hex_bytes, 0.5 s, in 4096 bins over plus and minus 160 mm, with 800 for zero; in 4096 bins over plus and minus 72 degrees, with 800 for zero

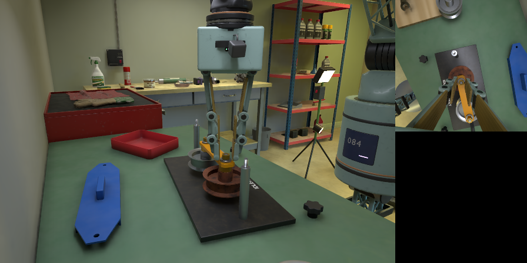R 61 189 533, 0 100 0, -100 0 7, 26. Camera 314, 0 28 96, 100 0 0

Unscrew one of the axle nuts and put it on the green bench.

7FE7FF805801800811FFE
